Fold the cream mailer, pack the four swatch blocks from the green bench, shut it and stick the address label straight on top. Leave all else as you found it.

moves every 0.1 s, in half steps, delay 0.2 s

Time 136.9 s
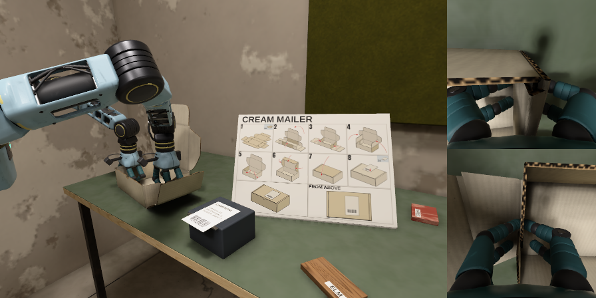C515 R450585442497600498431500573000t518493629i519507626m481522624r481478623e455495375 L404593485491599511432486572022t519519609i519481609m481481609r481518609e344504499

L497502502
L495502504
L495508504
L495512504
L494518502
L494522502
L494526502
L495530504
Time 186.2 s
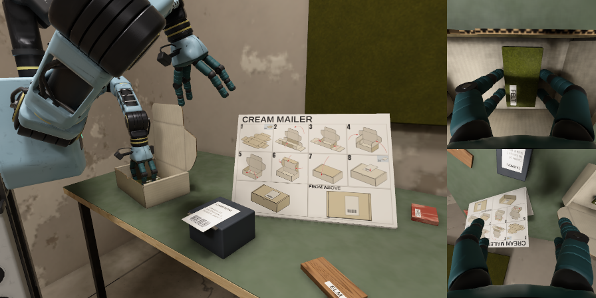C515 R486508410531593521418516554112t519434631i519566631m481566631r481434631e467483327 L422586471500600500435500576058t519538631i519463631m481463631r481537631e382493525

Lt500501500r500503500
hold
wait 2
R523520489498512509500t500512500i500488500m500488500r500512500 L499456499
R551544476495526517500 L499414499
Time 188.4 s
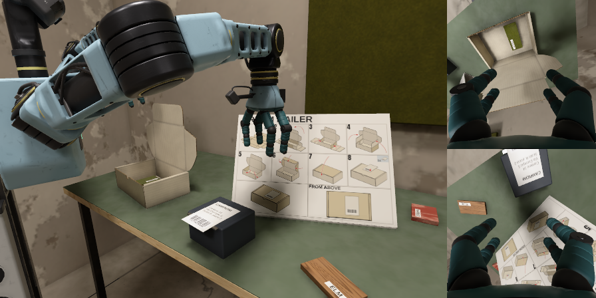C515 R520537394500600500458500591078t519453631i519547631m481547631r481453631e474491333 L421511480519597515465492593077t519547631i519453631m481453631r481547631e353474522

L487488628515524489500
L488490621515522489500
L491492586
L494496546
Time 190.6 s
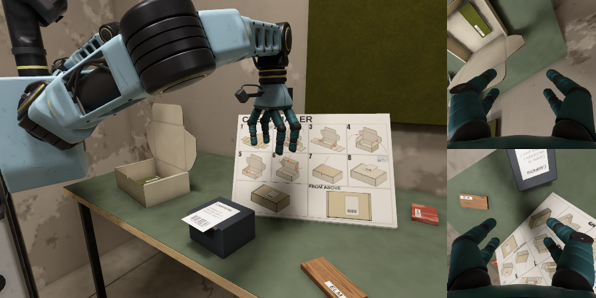C515 R526537393500600500454500589078t519453631i519547631m481547631r481453631e482490330 L420507504530593522478484596077t519547631i519453631m481453631r481547631e339488520

B504446536
B505442539
B505439541
B505436543
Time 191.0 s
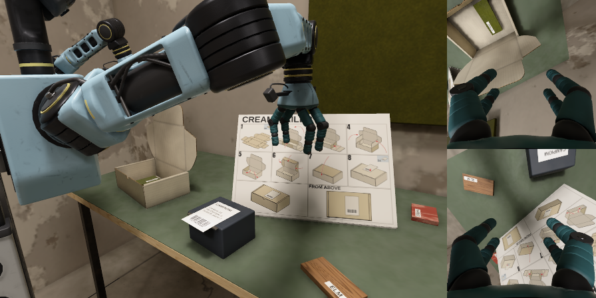C515 R542537392500600500444500583078t519453631i519547631m481547631r481453631e508490324 L424507489528593526467484593077t519547631i519453631m481453631r481547631e342488494

B505434544
B506434544
B506435543
B505437542
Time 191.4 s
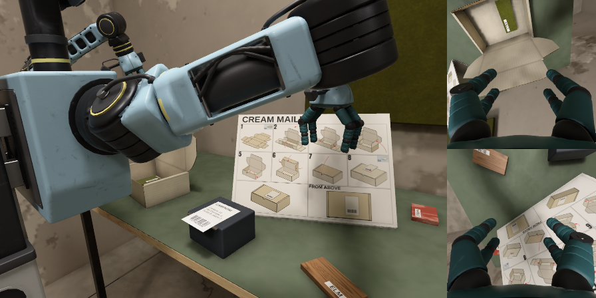C515 R561537392500600500433500574078t519453631i519547631m481547631r481453631e536490321 L431507473524593529455484588077t519547631i519453631m481453631r481547631e349488467

B505439541
B504443539
B504448535
B504453531
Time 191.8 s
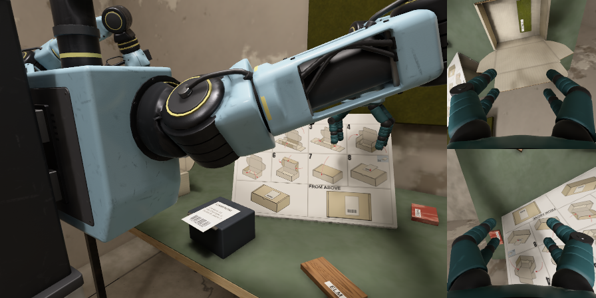C515 R579537395500600500424500565078t519453631i519547631m481547631r481453631e562490321 L440507459520593532444484581077t519547631i519453631m481453631r481547631e359488443

B503459527
B502467523
B501474518
B501482512
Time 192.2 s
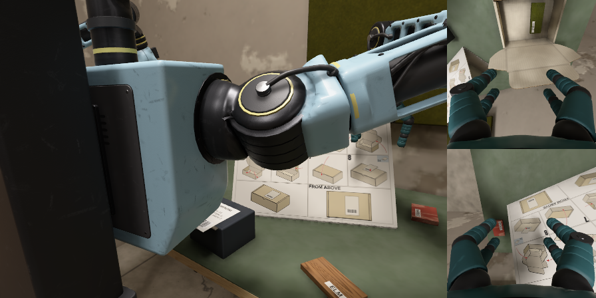C515 R590537399500600500419500559078t519453631i519547631m481547631r481453631e580490323 L447507451517593533437484576077t519547631i519453631m481453631r481547631e367488427

B501490507
hold
hold
hold
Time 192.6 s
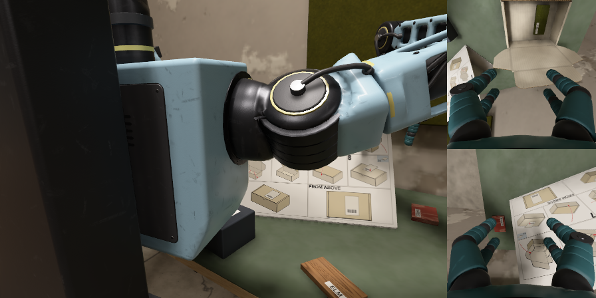C515 R593537400500600500418500557078t519453631i519547631m481547631r481453631e585490324 L448507448516593534436484575077t519547631i519453631m481453631r481547631e370488423

hold
hold
hold
hold
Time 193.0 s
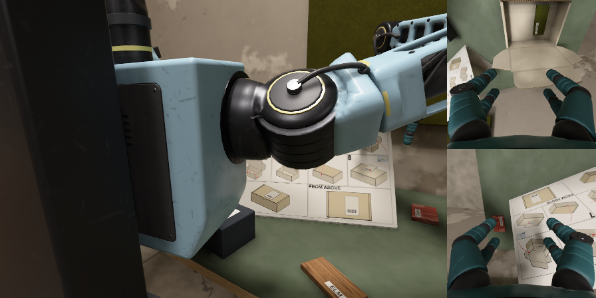C515 R593537400500600500418500557078t519453631i519547631m481547631r481453631e585490324 L448507449516593534436484575077t519547631i519453631m481453631r481547631e370488423

hold
R543504503
R591508509
R626514512
R635522514
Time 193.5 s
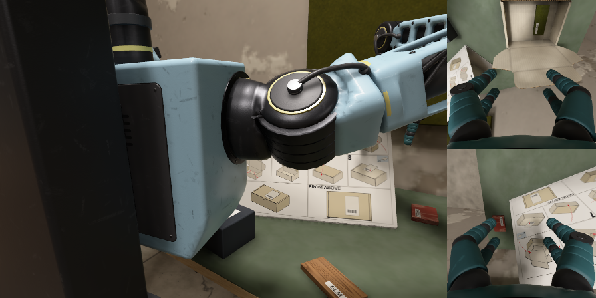C515 R595537400500600500418500557078t519453631i519547631m481547631r481453631e585491325 L448507449516593534436484575077t519547631i519453631m481453631r481547631e370488423

R628540514
R613560512
R582590507501502496500
R552614504
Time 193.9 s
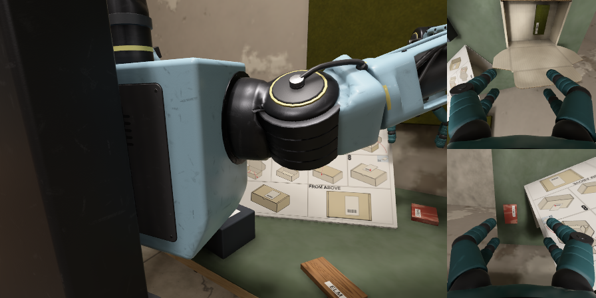C515 R616541403498600499418499557078t519453631i519547631m481547631r481453631e585492334 L448507449516593534436484575077t519547631i519453631m481453631r481547631e370488423

R526630502
R511628501
R503592497
R499548498
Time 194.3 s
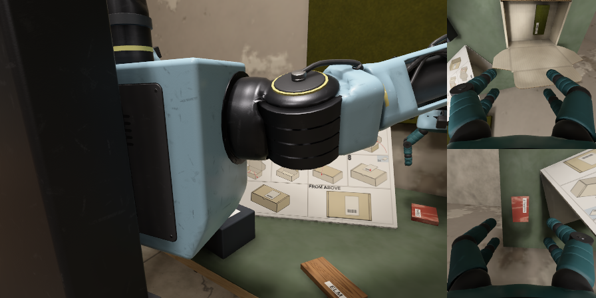C515 R628562404499600499418500557078t519453631i519547631m481547631r481453631e586501341 L448507449516593534436484575077t519547631i519453631m481453631r481547631e370488423

hold
hold
R497498499502500499500
hold
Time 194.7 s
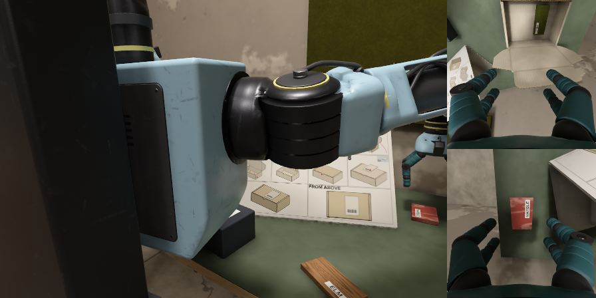C515 R628571404500600499418500557078t519453631i519547631m481547631r481453631e586503341 L448507449516593534436484575077t519547631i519453631m481453631r481547631e370488423

hold
R496534495500498500500
R496566493
R496582493500496500500
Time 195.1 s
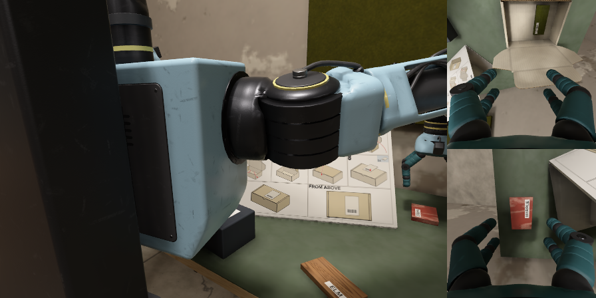C515 R628571404500600500418500557078t519453631i519547631m481547631r481453631e586503341 L448507449516593534436484575077t519547631i519453631m481453631r481547631e370488423

R496576495
R497564497
R497552497
R497532499
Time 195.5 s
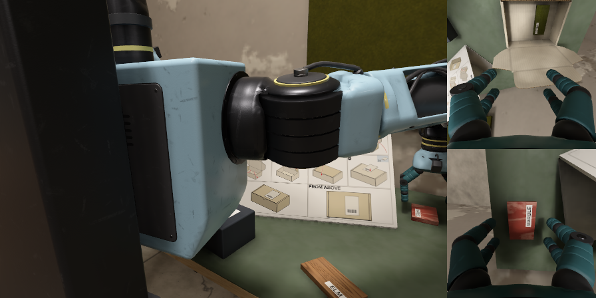C515 R628583403500600500417500556078t519453631i519547631m481547631r481453631e586508342 L448507449516593534436484575077t519547631i519453631m481453631r481547631e370488423

hold
hold
hold
hold
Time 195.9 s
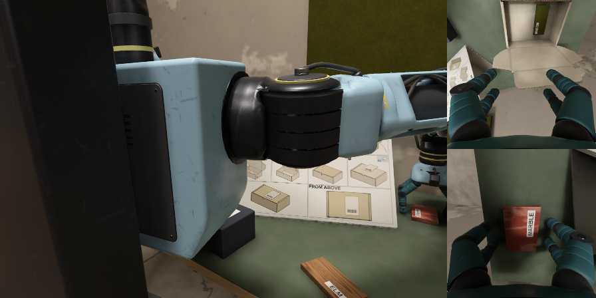C515 R628590403500600500417500556078t519453631i519547631m481547631r481453631e586511343 L448507449516593534436484575077t519547631i519453631m481453631r481547631e370488423

Rt500505500i500494500m500494500r500505500
hold
Rm500494500r500505500
Rt500505500i500495500m500494500r500505500
Rt500505500i500495500m500494500r500505500
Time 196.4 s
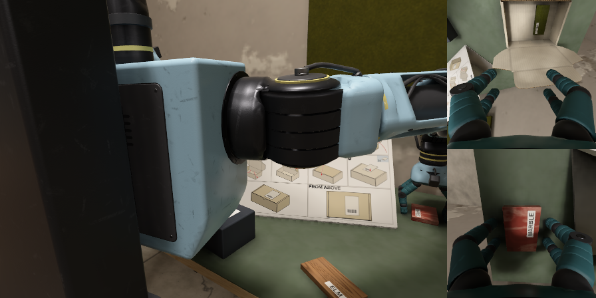C515 R628590403500600500417500556071t519456631i519543631m481543631r481456631e586511343 L448507449516593534436484575077t519547631i519453631m481453631r481547631e370488423

Rt500505500i500495500m500495500r500505500
Rt500505500i500495500m500495500r500505500
Rt500505500i500495500m500495500r500505500
Rt500505500i500495500m500495500r500505500
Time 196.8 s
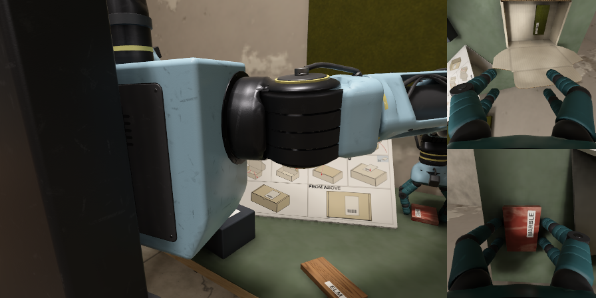C515 R628590403500600500417500556060t519462631i519538631m481537631r481461631e586511343 L448507449516593534436484575077t519547631i519453631m481453631r481547631e370488423

Rt500505500i500495500m500500501r500505500
Rt500501500i500498500m500498500r500502500
Rt500507499i500489499m500488499r500511499
R497500499t500513497i500479496m500478495r500520496
Rt500517495i500473493m500473492r500526493
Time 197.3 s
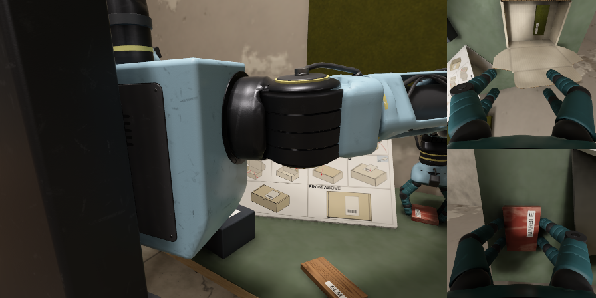C515 R628590403500600500417500556052t519467631i519534631m481534631r481466631e586511343 L448507449516593534436484575077t519547631i519453631m481453631r481547631e370488423

Rt500517496m500474493
Rt500516496
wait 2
R499454498
R497410499
R497374499
R497364497500498500500
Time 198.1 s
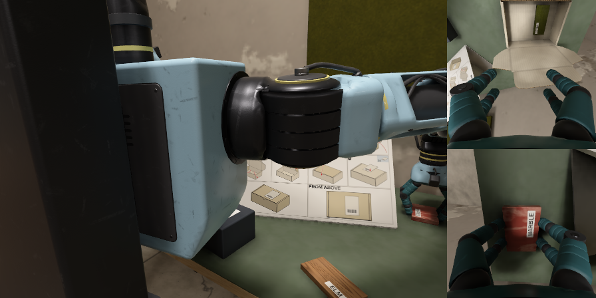C515 R628588403500600500417500556049t519468630i519533631m481532631r481467631e586510343 L448507449516593534436484575077t519547631i519453631m481453631r481547631e370488423

R497362497
R497362499
R497362499500498500500
R496362499
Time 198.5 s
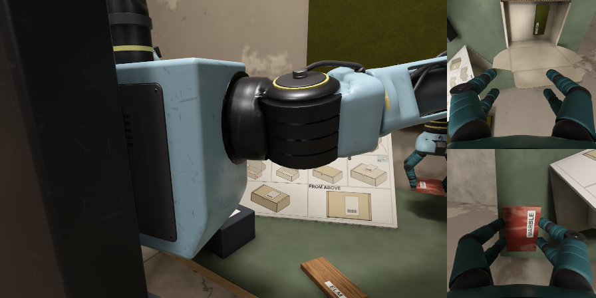C515 R628564403500600501417500555049t519468630i519533631m481532631r481467631e586501338 L448507448516593534436484575077t519547631i519453631m481453631r481547631e370488423

R489364499500496500500
R478368497e481448514
R449384493
R419406490498498501500
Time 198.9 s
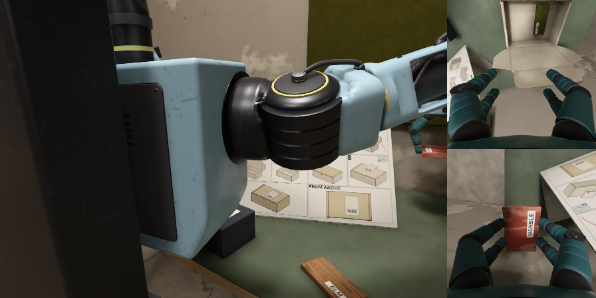C515 R628544403500600501416500554049t519468630i519533631m481532631r481467631e585495339 L448507449516593534436484575077t519547631i519453631m481453631r481547631e370488423

R393438486
R376466485498498501500
R369484485
R365494484499498503500
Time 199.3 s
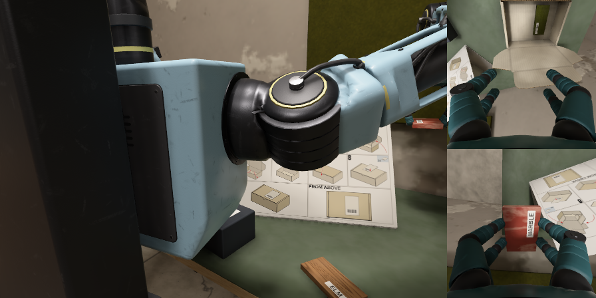C515 R614527402500600500415500553049t519468630i519533631m481532631r481467631e584488331 L448507449516593534436484575077t519547631i519453631m481453631r481547631e370488423

R365496484499496503500
R363496485
R363498485
R365500484501498502500e496486493
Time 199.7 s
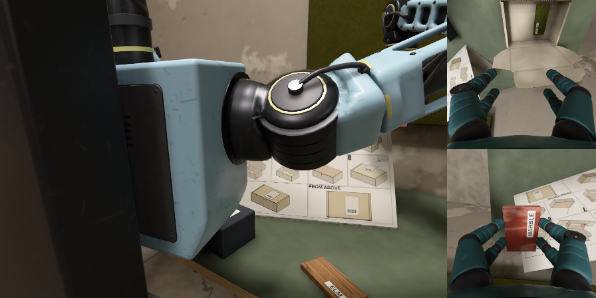C515 R591526400501600500414501552049t519468630i519533631m481532631r481467631e584489325 L448507449516593534436484575077t519547631i519453631m481453631r481547631e370488423

R367510484
R373526484
R395558485499498504500
R421588489
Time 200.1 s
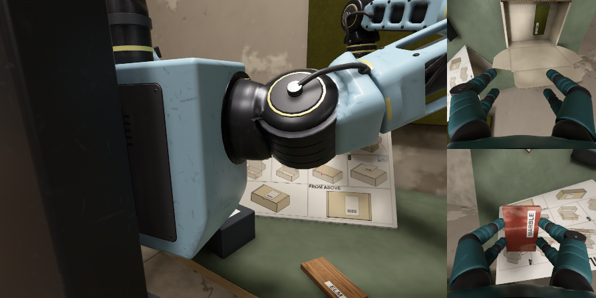C515 R571526398502600501414501551049t519468630i519533631m481532631r481467631e584487324 L448507449516593534436484575077t519547631i519453631m481453631r481547631e370488423

R451612492499496504500
R475624495e511530507
R491630497e511534507
R495624497501498502500e508530512
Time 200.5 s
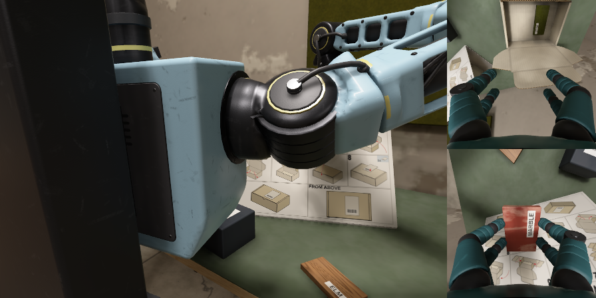C515 R556539396501600500413501550049t519468630i519533631m481532631r481467631e585489326 L448507449516593534436484575077t519547631i519453631m481453631r481547631e370488423

R496588495
hold
hold
hold
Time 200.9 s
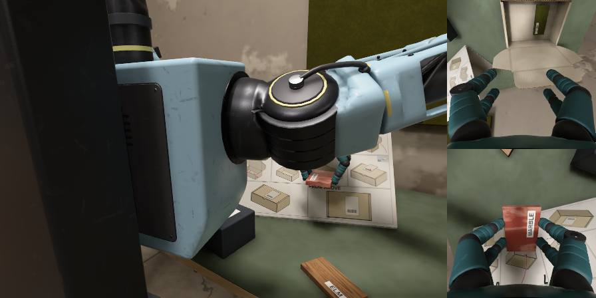C515 R555560396500600500413500549049t519468630i519533631m481532631r481467631e586494327 L448507449516593534436484575077t519547631i519453631m481453631r481547631e370488423

hold
R500500500
B499502499
B497508496
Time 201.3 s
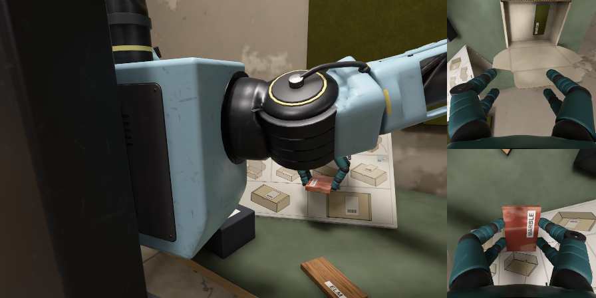C515 R555562396500600500413500549049t519468630i519533631m481532631r481467631e586495327 L448507449516593534436484575077t519547631i519453631m481453631r481547631e370488423

B493517491
B489526486
B486534482
B483542478
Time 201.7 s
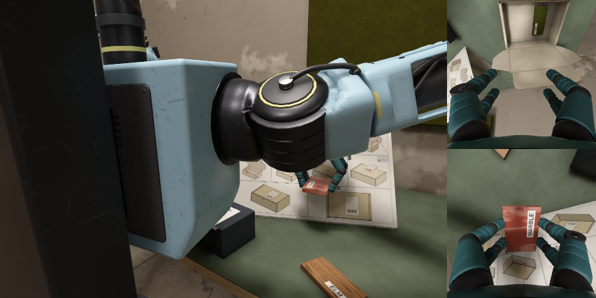C515 R552562395499600500414499551049t519468630i519533631m481532631r481467631e582495326 L446507449517593534437484576077t519547631i519453631m481453631r481547631e367488424

B480549474
B478554471
B477558469
B476561468
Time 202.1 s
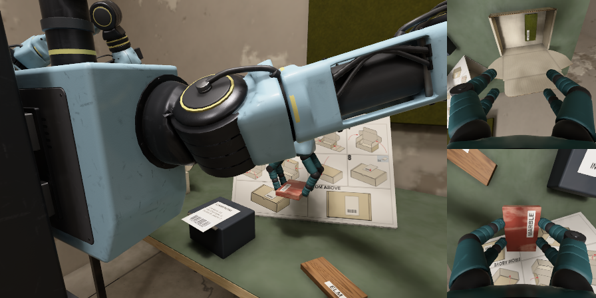C515 R532562389500600500418500557049t519468630i519533631m481532631r481467631e555495317 L430507452520593532444484581077t519547631i519453631m481453631r481547631e349488434

B476563467
B476563466
Rt500515497m500474492 B476562467
B476560468
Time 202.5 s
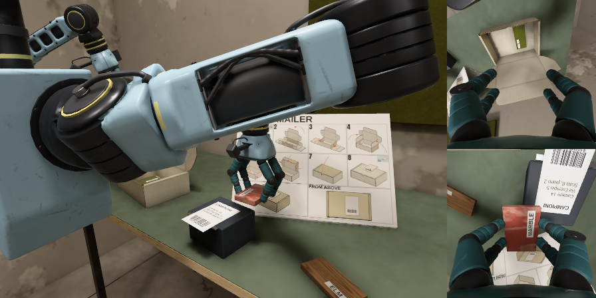C515 R511562385500600500424500564049t519468630i519533631m481532631r481467631e532495312 L415507457522593530451484586077t519547631i519453631m481453631r481547631e336488445

B477556470
B479551473
R501498497 B482545476
B485538480
